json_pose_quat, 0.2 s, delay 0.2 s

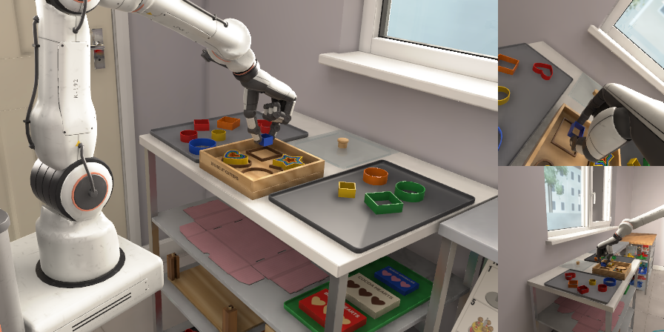R 614 -34 929, 2 0 -100, 97 -24 2, 13, tips 21 42 176, 22 90 178, 9 63 91, -14 60 82, -31 59 74. Base. Camera -435 -804 1391, 72 57 -39, 63 -78 3
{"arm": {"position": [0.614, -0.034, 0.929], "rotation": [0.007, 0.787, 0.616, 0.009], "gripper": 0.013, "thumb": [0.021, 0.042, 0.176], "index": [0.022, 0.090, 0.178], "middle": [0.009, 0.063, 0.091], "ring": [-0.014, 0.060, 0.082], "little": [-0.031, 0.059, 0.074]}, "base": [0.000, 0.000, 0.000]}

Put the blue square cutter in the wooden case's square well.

{"arm": {"position": [0.615, -0.033, 0.925], "gripper": 0.000, "thumb": [0.022, 0.046, 0.175], "index": [0.022, 0.085, 0.177], "middle": [0.009, 0.062, 0.092], "ring": [-0.015, 0.060, 0.082], "little": [-0.030, 0.058, 0.074]}}
